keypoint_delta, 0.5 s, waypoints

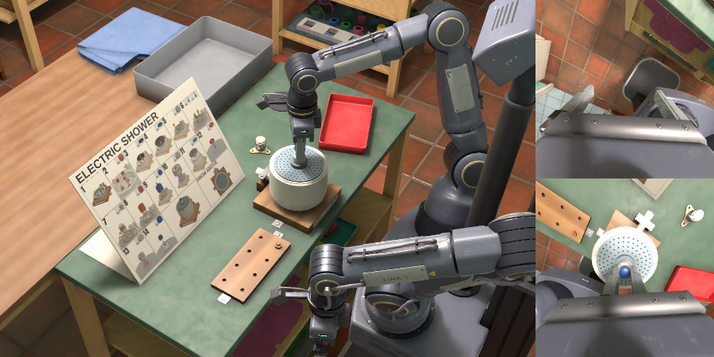R 74 1100 1195, 0 100 0, -8 0 100, 19. L 104 1165 720, 0 100 0, 14 0 99, 110. Base. Camera 1277, 0 71 71, 100 0 0

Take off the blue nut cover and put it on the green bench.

R498472503499500519503499482 L500500500 B500500500
